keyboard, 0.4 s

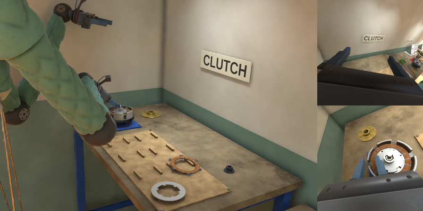R -194 508 1546, 64 63 43, 49 9 -87, 30. L -234 118 1560, 98 18 -6, -6 -2 -100, 110. Camera 1416, 1 31 95, 100 -4 0

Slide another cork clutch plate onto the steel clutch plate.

R> d1 r21 s3 x1
